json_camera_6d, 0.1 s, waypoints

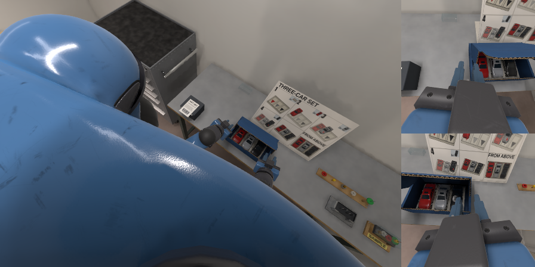R 340 121 720, 52 -40 75, 84 38 -38, 29. L 149 -48 781, 55 -28 79, 65 73 -19, 21. Base. Camera 887, 0 -38 -93
{"right": {"position": [0.340, 0.121, 0.720], "rotation": [0.138, -0.832, -0.538, 0.844, 0.383, -0.376], "gripper": 0.029}, "left": {"position": [0.149, -0.048, 0.781], "rotation": [0.521, -0.620, -0.586, 0.654, 0.731, -0.192], "gripper": 0.021}, "base": [0.000, 0.000, 0.000]}

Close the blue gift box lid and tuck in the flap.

{"right": {"position": [0.329, 0.121, 0.712], "rotation": [0.039, -0.878, -0.478, 0.855, 0.277, -0.439], "gripper": 0.035}, "left": {"position": [0.145, -0.058, 0.777], "rotation": [0.597, -0.575, -0.559, 0.586, 0.789, -0.185], "gripper": 0.018}, "base": [0.000, 0.000, 0.000]}
